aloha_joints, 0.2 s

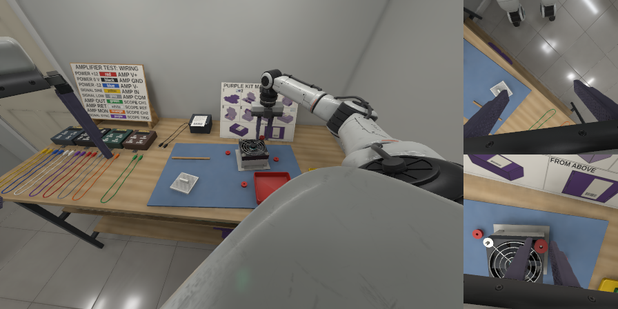R joints 51 71 -41 67 75 -96 -142, 437 -601 106, 0 0 -100, -74 -67 0, 34. L joints 125 11 -98 77 124 -97 66, 441 15 363, 0 0 -100, 0 100 0, 128. Torso joints 396. Base. Head -47 43. Camera 127 -60 550, 50 -53 -68, -73 -69 0
[2.188, 0.186, -1.718, 1.343, 2.166, -1.685, 1.148, 1.00, 0.888, 1.240, -0.714, 1.168, 1.304, -1.674, -2.479, 0.27, 0.396, 0.000, 0.000, 0.000, -0.812, 0.749]

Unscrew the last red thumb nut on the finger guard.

[2.191, 0.185, -1.716, 1.339, 2.167, -1.689, 1.146, 1.00, 0.929, 1.256, -0.779, 1.170, 1.335, -1.658, -2.069, 0.27, 0.394, 0.000, 0.000, 0.000, -0.812, 0.749]
